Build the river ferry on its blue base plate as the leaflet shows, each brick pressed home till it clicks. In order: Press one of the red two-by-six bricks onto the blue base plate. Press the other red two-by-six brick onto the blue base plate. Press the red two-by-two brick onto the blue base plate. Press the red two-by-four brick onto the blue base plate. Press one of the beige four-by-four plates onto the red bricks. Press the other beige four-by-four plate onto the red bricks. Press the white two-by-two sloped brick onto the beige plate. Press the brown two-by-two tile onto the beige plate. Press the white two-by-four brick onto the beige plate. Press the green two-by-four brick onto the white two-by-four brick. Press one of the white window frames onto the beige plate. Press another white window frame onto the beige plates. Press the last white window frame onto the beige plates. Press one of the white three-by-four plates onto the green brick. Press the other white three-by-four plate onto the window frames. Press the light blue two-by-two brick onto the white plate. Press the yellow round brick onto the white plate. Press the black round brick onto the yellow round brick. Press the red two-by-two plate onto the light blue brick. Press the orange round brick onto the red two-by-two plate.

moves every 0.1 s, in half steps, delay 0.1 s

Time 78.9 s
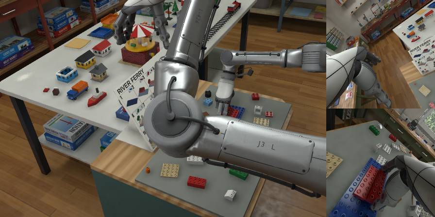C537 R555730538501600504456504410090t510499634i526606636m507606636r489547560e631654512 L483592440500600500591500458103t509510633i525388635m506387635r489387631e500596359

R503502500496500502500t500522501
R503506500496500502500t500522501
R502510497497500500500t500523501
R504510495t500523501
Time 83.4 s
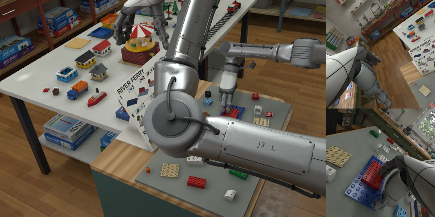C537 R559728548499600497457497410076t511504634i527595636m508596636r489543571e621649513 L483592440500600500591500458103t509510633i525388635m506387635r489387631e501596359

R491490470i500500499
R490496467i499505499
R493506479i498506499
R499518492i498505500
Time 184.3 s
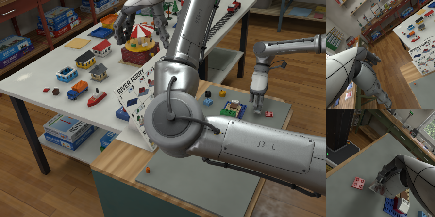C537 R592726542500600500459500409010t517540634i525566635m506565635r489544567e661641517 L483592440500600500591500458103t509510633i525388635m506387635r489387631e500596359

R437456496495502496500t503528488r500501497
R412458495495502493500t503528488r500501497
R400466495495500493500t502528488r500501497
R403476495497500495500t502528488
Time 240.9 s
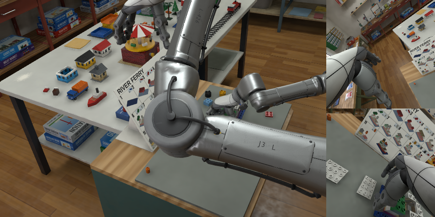C537 R546725513500600500411500546030t514518624i517583627m506547580r489543571e657668501 L483592440500600500591500458103t509510633i525388635m506387635r489387631e501596359

R501498498t500504500i500495498m500500498r500500499
R501498498t500500499i500500499m500501500r500499500
R501498496t500502499i500499499
R497504488t500498498i500503499r500500501
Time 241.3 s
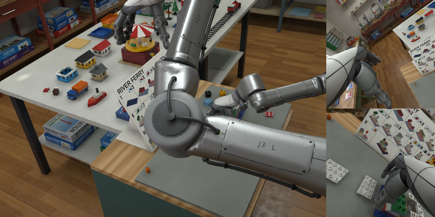C537 R545725513500600500411500546029t514519625i517581625m506547579r489543571e657669501 L483592440500600500591500458103t509510633i525388635m506387635r489387631e501596359

R492510481t500501500i500499500
R489520476t500504500i501495499m500500498r500501498
R488526473t500499500i500501500m500499501r500501500
R490528477t500498499r500500501
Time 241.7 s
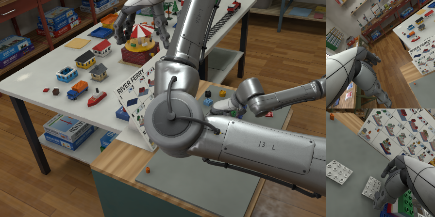C537 R544729510500600500411500546027t515521624i517579624m506548579r489544570e656671499 L483592440500600500591500458103t509510633i525388635m506387635r489387631e501596359

R495524483i499504500e489510491
R499520492e492506497
R502514497
R502510497
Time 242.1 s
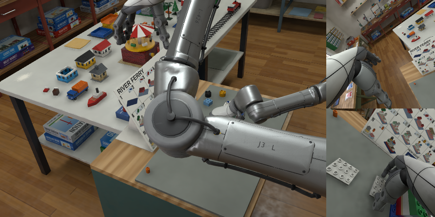C537 R542734507500600500411500546031t514518623i516583624m506547581r489544572e654674497 L483592440500600500591500458103t509510633i525388635m506387635r489387631e501596359

R501506498t500502499i500498499
R501506498t501506499i501495499
R501506498t501509499i501492499
R502504497t501506500i501495500
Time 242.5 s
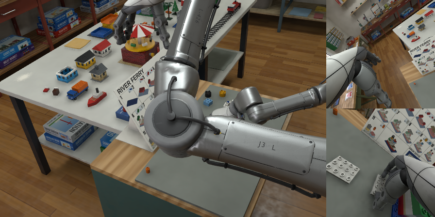C537 R542736507500600500411500546027t515520622i517581623m506547581r489544572e654675496 L483592440500600500591500458103t509510633i525388635m506387635r489387631e501596359

Rt500501500i501497499m500500499r500500499
Rt500506499i501492498m500500497r500500497
R500504497t501510498i502487496m500500496
R501502496t501511498r500500497
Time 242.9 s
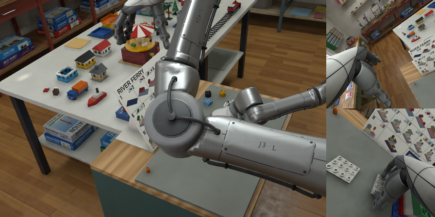C537 R542736507499600500411499546027t515520622i517581623m506547579r489544570e654675496 L483592440500600500591500458103t509510633i525388635m506387635r489387631e501596359

R502492497t501512498i502487497m501500497r500500497
R502482497500498500500t501512498m501500497r500500497
R503466500t501513497m500500497r500500497
R505452504501500498500t501513497m500500497r500500497
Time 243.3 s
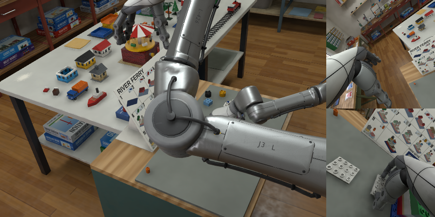C537 R543734507500600500411500546027t515520623i517580624m507547575r489544566e654675496 L483592440500600500591500458103t509510633i525388635m506387635r489387631e501596359

R510436513t501513497m500500497r500501497
R517424524502500497500t501513497m500500497r500501497
R529418541502500494500t501513497m500500497r500501497
R538418555503500492500t501513497m500501497r500501498
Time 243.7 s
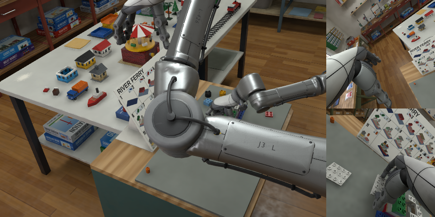C537 R545721511501600501411500546027t515520622i517580624m507547571r489545563e656669501 L483592440500600500591500458103t509510633i525388635m506387635r489387631e501596359

R543438559503498492500t501513497
R541466555503498492500t501513497r500502499
R527496539502500494500t501513497m500501499
R514516521501500496500t501512497
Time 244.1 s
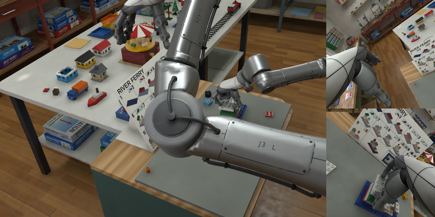C537 R554711524506600504411504545028t515520622i517580624m507548568r489546561e662656509 L483592440500600500591500458103t509510633i525388635m506387635r489387631e501596359

R505522507t501512497
R503516500t501512497
R502508497t501512498
Rt501512498
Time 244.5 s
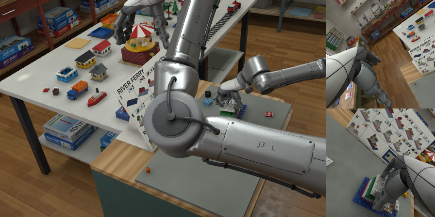C537 R555715526507600504411505545028t515520622i517580624m507549568r489547560e663656509 L483592440500600500591500458103t509510633i525388635m506387635r489387631e501596359

Rt501512498
Rt501513497
Rt501513497
R500504497502502501500t501513497
R500508497t501512497
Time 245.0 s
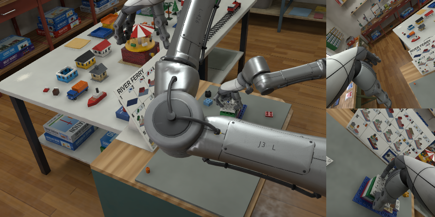C537 R555715526507600504411505545028t515520622i517580624m507549568r489547560e663657509 L483592440500600500591500458103t509510633i525388635m506387635r489387631e501596359

R501508498t501512497
R503504500t501512498
R506502499499500502500t501512498
R510500500496500505500
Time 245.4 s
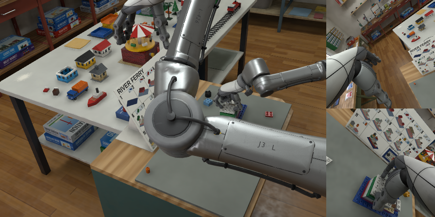C537 R555717526507600504411504546028t515520622i517580624m507549568r489547560e663658508 L483592440500600500591500458103t509510633i525388635m506387635r489387631e501596359

R508502499495500509500t501513497e514496498
R506504499496500512500
R504508498495500509500t501512497
R504514498495500506500
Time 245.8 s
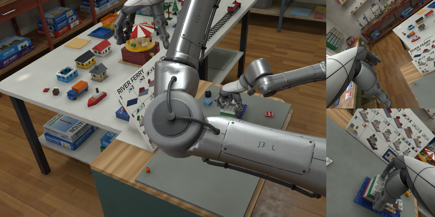C537 R555717526501600501411500546028t515520623i517580624m507549568r489547560e666657508 L483592440500600500591500458103t509510633i525388635m506387635r489387631e501596359

R504520498 L500500497
R504526498
R507530498
R508534499t501513499
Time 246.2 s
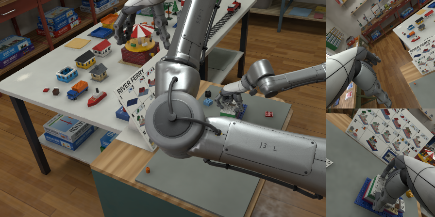C537 R555718526497600500411498545029t515519621i517580623m507549568r489547560e667658507 L483592439500600500591500458103t509510633i525388635m506387635r489387631e501596359

R511540499t501513499
R511544499t501513500
R511546499t501513500
Rt501512500
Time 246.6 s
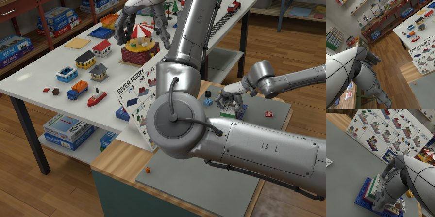C537 R555719526496600500411497545029t515519620i517581622m507549568r489547560e667659506 L484591439500600500591500458103t509510633i525388635m506387635r489387631e501596359

Rt501512500
Rt501512500
R511542499t501512501
R507528498t500509501i501491501m500499503r500499502
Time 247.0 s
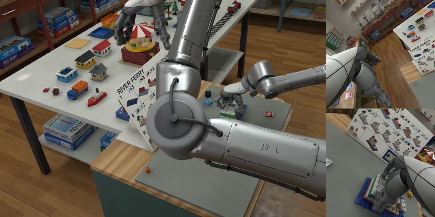C537 R555719526497600500411497545029t515519619i517581621m507549568r489547560e667659506 L483592439500600500591500458103t509510633i525388635m506387635r489387631e501596359

R504512498t500503503i500499504m500499506r500497507
R501500496t499498504i499504505m500497509r500498508
R501492496t499497503i499506504m500499508
R501492496t499497502i499508503m500500507r500499505
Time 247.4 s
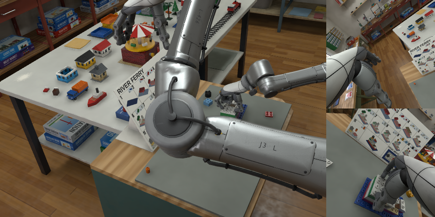C537 R555718526498600499411498546027t515519623i517580624m507546575r489544567e667658507 L483592440500600500591500458103t509510633i525388635m506387635r489387631e501596359

R501494496501500498500t499496502i499508503
Rt499496502i500504501
Rt499496502i500499500
Rt499496502
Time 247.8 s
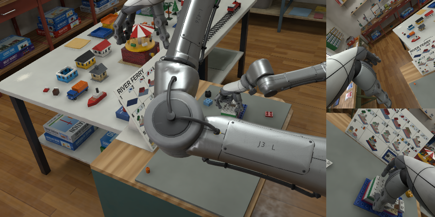C537 R555718526498600499411499546034t514517625i516588627m507547580r489543571e667658507 L483592440500600500591500458103t509510633i525388635m506387635r489387631e501596359

Rt499495501i500498499
hold
R501492496
R499482494500498500500
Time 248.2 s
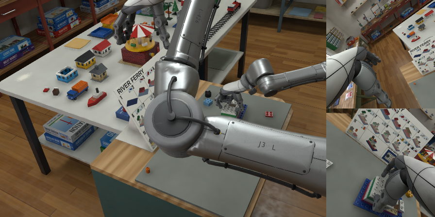C537 R555717526499600499411499546036t513514626i516586626m507547581r489543571e667658507 L483592440500600500591500458103t509510633i525388635m506387635r489387631e501596359

R496476489500490500500t500501499
R490480480500480500500t501503499i501499499
R484486469502468501500t500504500i500498500
R477490459500458500500t501507500i501494500m500500498r500500499
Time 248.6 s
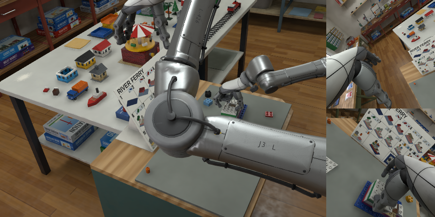C537 R554714523499600499407499536035t514515625i516585626m507547581r489543571e667654509 L483592440500600500591500458103t509510633i525388635m506387635r489387631e501596359

R473494453500450500500t501502498i500499499m499500500r499500500
R470496448500446500500t500502500i500498499m500500499r499500500
R469498445500444500500t500505500i501495498m500500498r500501498
R471502444500442500500t500498500i500501499m500500501r501500500
